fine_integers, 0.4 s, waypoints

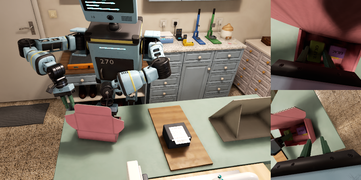R 495 -175 146, 21 29 -93, -5 -95 -30, 30. L 537 41 72, 23 0 -97, 0 -100 0, 45. Base. Camera 1316 277 870, -81 -9 -57, -12 99 2
49517,-17481,14592,-28238,1158,-2930,3007,53678,4143,7214,-31170,48,-3661,4535,0,0,0

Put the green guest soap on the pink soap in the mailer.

49531,-17393,14687,-28237,1153,-2947,3007,53735,4034,4082,-31232,98,-3763,6082,-1,13,4
